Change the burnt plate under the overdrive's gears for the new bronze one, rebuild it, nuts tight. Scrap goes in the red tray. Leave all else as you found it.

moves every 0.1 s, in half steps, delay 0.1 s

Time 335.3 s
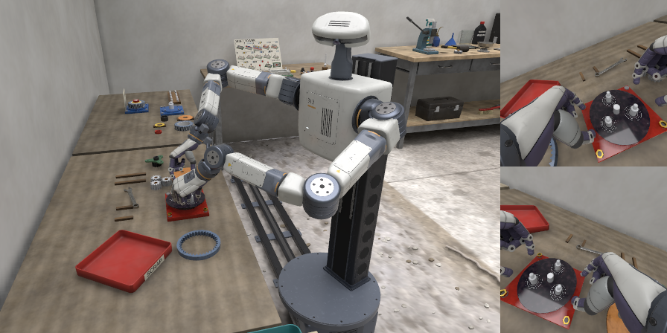C526 R437659551508594467403500476029t515516624i515577626m506544574r490540566l479539560e465586651 L445661515492594533597500524029t515484624i515423625m506456574r490460566l479461560e545628463

R498556500e493536493 L502546500
R500542502 L502534500
R500524502 L500518500
hold
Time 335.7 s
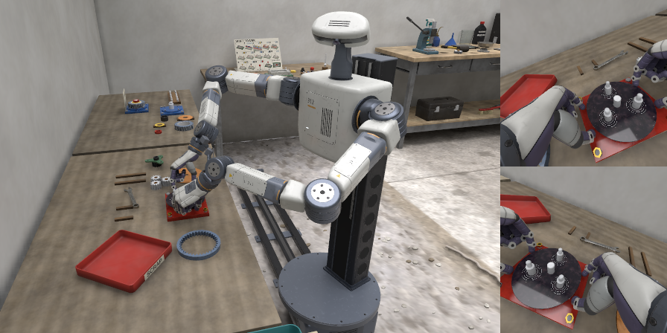C526 R437669551509594467403500476029t515516624i515577626m506544574r490540566l479539560e464592650 L446670515492594533597500524029t515484624i515423625m506456574r490460566l479461560e547632465

hold
hold
R500498498 L500500502
R501500496 L499500504
R501500494 L499500506
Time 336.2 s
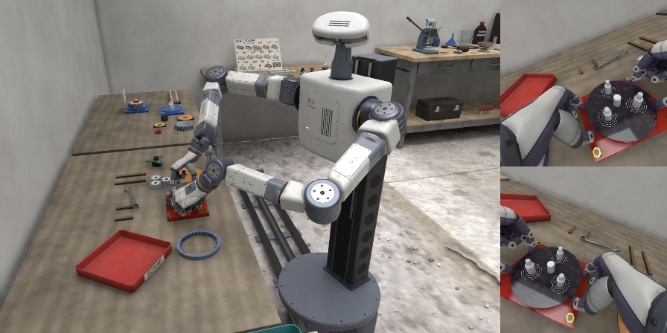C526 R437670551508594467403500476029t515516624i515577626m506544574r490540566l479539560e463593650 L445670515492594533597500524029t515484624i515423625m506456574r490460566l479461560e547633465

R501500494 L499500506
R501500494 L497500506
R501500494 L497500506
R501500494 L499500506
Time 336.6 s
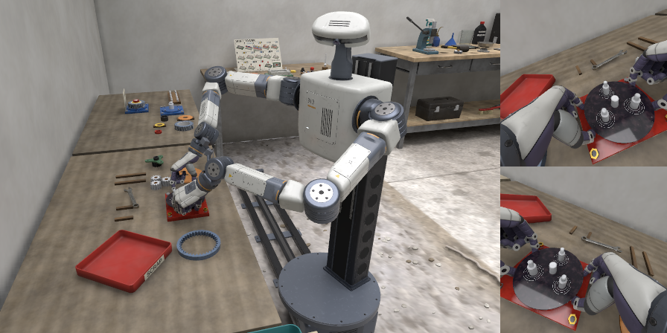C526 R437670550508594467403500476029t515516624i515577626m506544574r490540566l479539560e463593649 L445670516492594533597500524029t515484624i515423625m506456574r490460566l479461560e546633466

R501498494 L499498506
R501494494 L499494504
R501490496 L499490504
R501484496 L500484502
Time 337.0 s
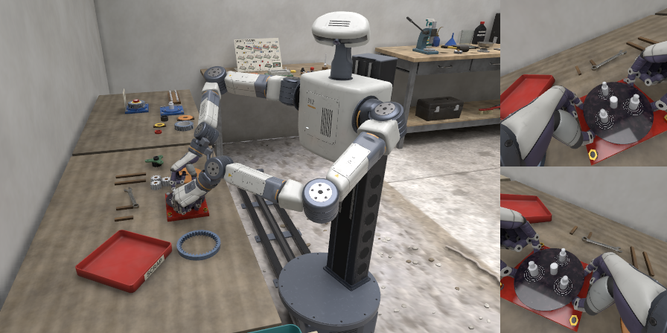C526 R437670549509594467403500476030t514516624i515577626m506544574r490540566l479539560e463593648 L445670517492594533597500524030t514484624i515422625m506456574r490460566l479461560e546633466

R500476498t502501501 L500478502i500501500
R502470498 L500470502t502499500e495482495
R502466498t503502501 L501466504e493480495
R501460496t503502500 L502460502t503499501e493478493
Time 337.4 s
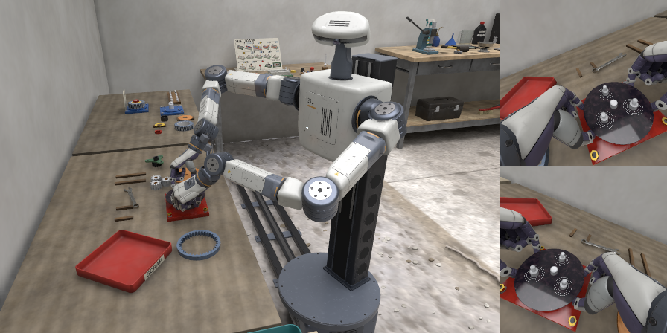C526 R437666549508594467403500476030t513516625i515578626m506544574r490540566l479539560e463592649 L445666517492594533597500524030t513484624i515422625m506456574r490460566l479461560e545631466

R501456496 L499456504
R501450496t504502499 L500454500t501500500
R502454498 L500456498t499500500
R500464500t500499500 L500464498
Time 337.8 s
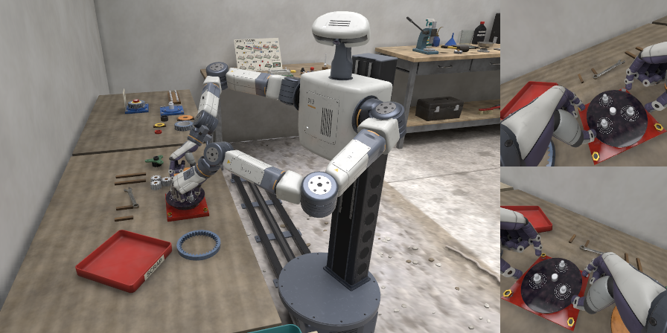C526 R437657549508594467403500476028t516517624i515577626m506544574r490540566l479539560e464589650 L445657517492594533597500524029t516483625i515423625m506456574r490460566l479461560e544627464

R500476500t499499500 L500474500t499500500
R498488500t498499500
hold
R500500500 L500500500
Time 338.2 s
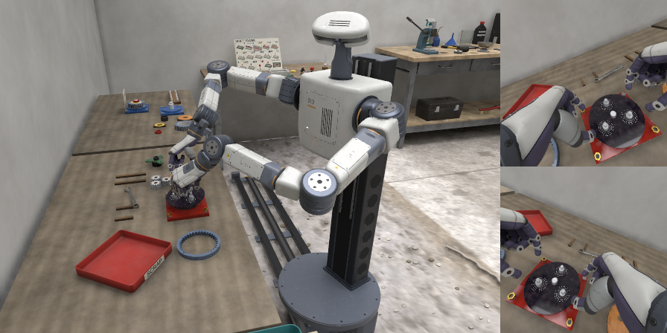C526 R437653549508594467403500476029t515517624i515577626m506544574r490540566l479539560e465587651 L445653517492594533597500524029t515484625i515423625m506456574r490460566l479461560e543624464

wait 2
R499492506 L501492496
R498484512 L502484488
R494470521 L506470479
R493462527 L509462473
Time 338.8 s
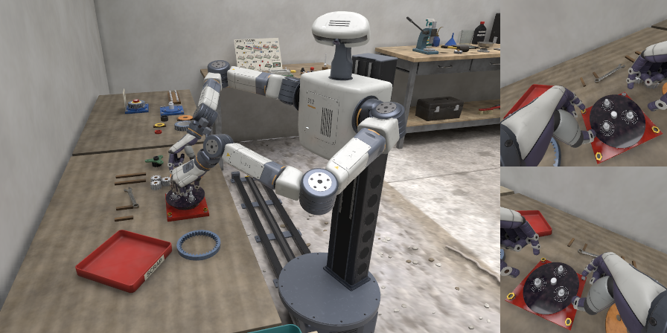C526 R437651550508594467403500476029t515516624i515577626m506544574r490540566l479539560e465587653 L445651516492594533597500524029t515484625i515423625m506456574r490460566l479461560e543624463

R494464525 L507464473
R497476518 L505476483
R496488510 L502488490
hold
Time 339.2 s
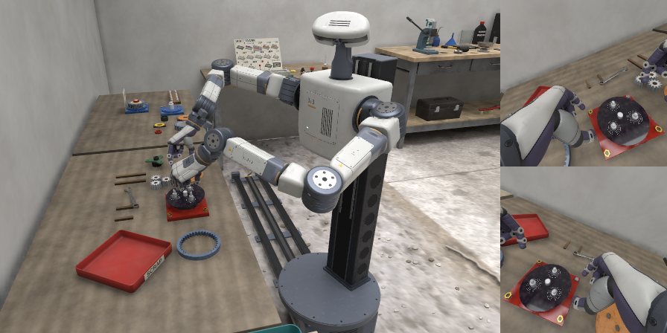C526 R436645554508594467403500476029t515516624i515577626m506544574r490540566l479539560e469586658 L446645511491594533597500524029t515484625i515423625m506456574r490460566l479461560e545621461

hold
hold
R503508492504500501500t500501500i500498500 L499512506502498500500t500499500i500501500
R504520487506500501500i500499500e486490475 L496526510506498499500
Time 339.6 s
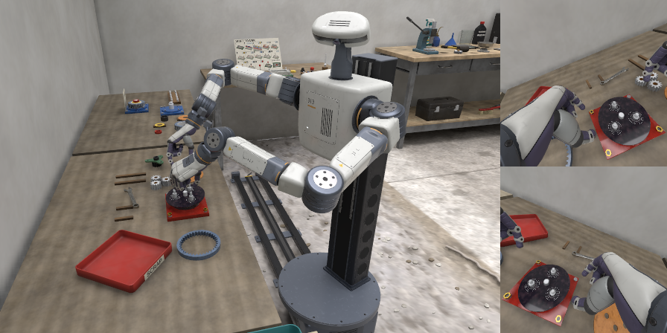C526 R436645555508594467403500476029t515516624i515577626m506544574r490540566l479539560e469586658 L446644511492594533597500524029t515484625i515423625m506456574r490460566l479461560e545621460

R503536480510500502500 L495546515510500500500
R503548480510500502500 L493558517510500502500
R504558487508500501500 L496566513508500501500e510536510
R501558494504500501500 L499564508e511528506
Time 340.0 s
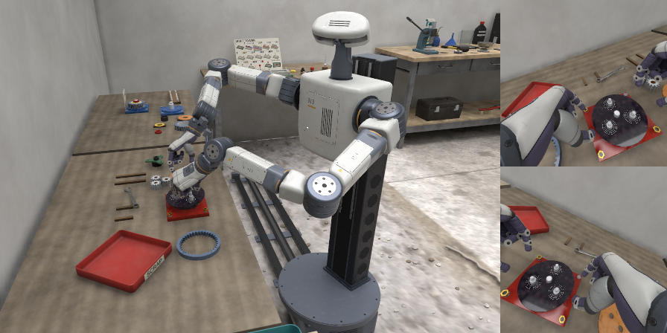C526 R436652551508596473403501476028t515517624i515576626m506544574r490540566l479539560e465585652 L446654514491592539597499524028t515483625i515424625m506456574r490460566l479461560e545626462

R500558500 L499562504
R500554500 L502560502
R502544500 L500548500
R500532500 L500536500
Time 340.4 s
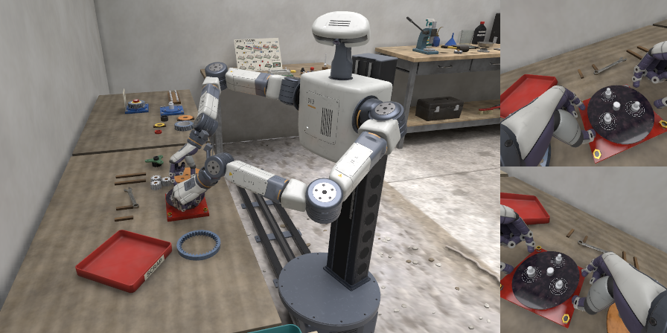C526 R436663551507596474403501476028t515517624i515576626m506544574r490540566l479539560e463589649 L445666515491591540597499524028t515483625i515424625m506456574r490460566l479461560e547631464

R500518500 L500518500
L500508500
hold
hold
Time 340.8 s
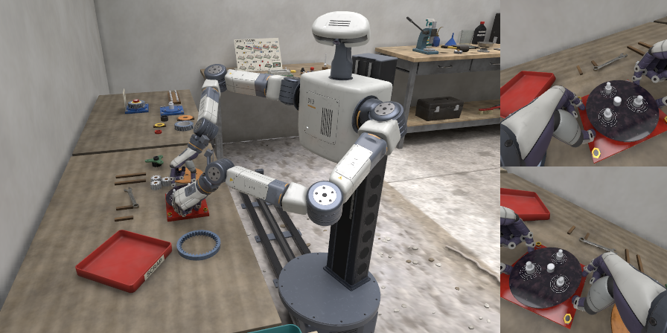C526 R436667551507596474403501476028t515517624i515576626m506544574r490540566l479539560e463590648 L445669515491591540597499524028t515483625i515424625m506456574r490460566l479461560e548634465

hold
R500500498 L500498502
R501500496 L499498504
R501500494 L499498506
R501500494 L499500506
R503500494 L499500506
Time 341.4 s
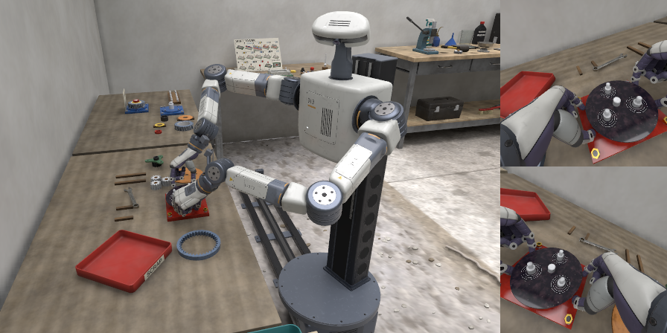C526 R437667550507596474403501476028t515517624i515576626m506544574r490540566l479539560e462590647 L445669516491591540597499524028t515483625i515424625m506456574r490460566l479461560e548634465

R503500494 L499500506
R503500492 L499500506
R501500494 L499498506
R501494494 L499492506
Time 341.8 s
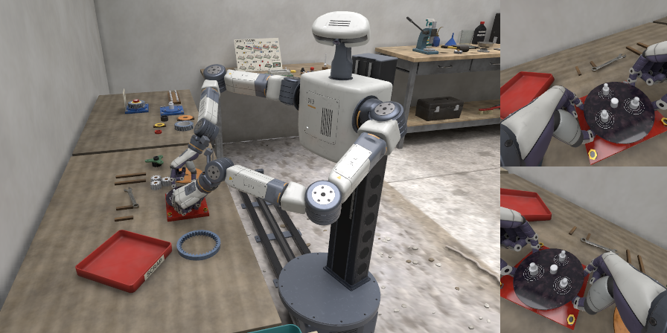C526 R437667550507596474403501476028t514517624i515577626m506544574r490540566l479539560e462591646 L445669517491591540597499524028t514483625i515423626m506456574r490460566l479461560e547634465

R501484496 L499484504
R503476496t502501500 L499478504t502499499
R503472496 L499472504t503499499i501501500
R501468496t503501500 L499466504
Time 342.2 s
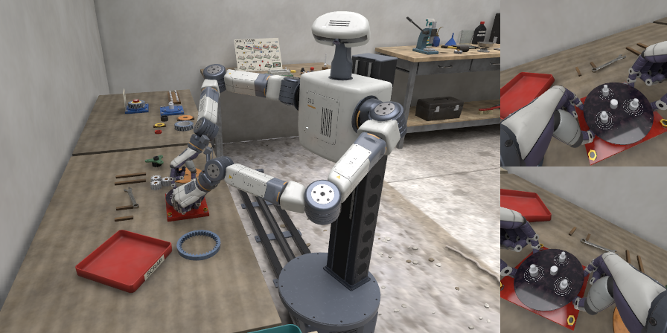C526 R437665549507596474403501476029t513517624i515577626m506544574r490540566l479539560e462590646 L445668517491591539597499525029t513483625i514423625m506456574r490460566l479461560e547633465

R501462496e503478505 L500460502
R501452496i501498499 L500452502t504499500
R503448496t504501500 L499446504
R502454498 L501454504i501502500
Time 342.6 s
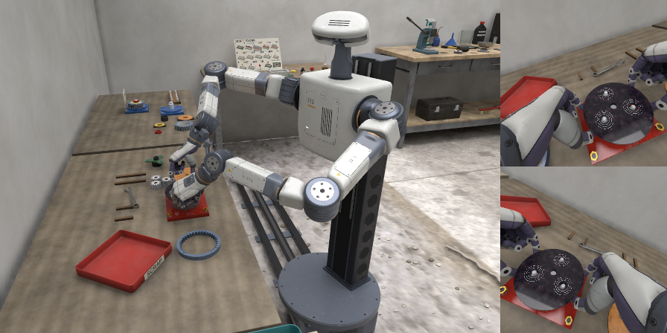C526 R437659549507596474403501476028t514517624i515577625m506544574r490540566l479539560e463587647 L445661517491591539597499525028t514483624i515423625m506456574r490460566l479461560e546630465

R502466498 L501464504t504498501
R501480496i501498500 L499480504
R501490496t502504500i501497500 Li501502500
Rt501508499i501493500m500500497r500500498l500500498 Lt505498500
